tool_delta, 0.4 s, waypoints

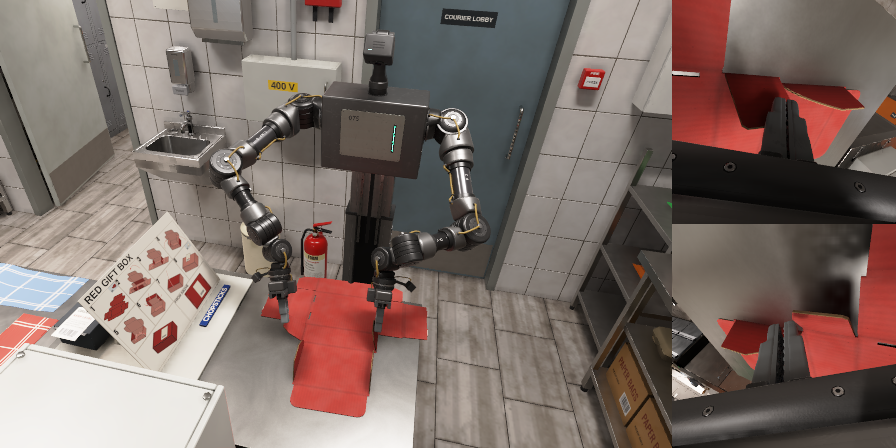R -120 982 912, 15 82 -56, 18 53 83, 3. L 161 976 881, -9 85 -51, -6 -52 -85, 0. Base. Camera 1930, 2 57 82, 100 -4 0

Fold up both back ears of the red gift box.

R501501494500500500502 L498499495500500500505 B500500499
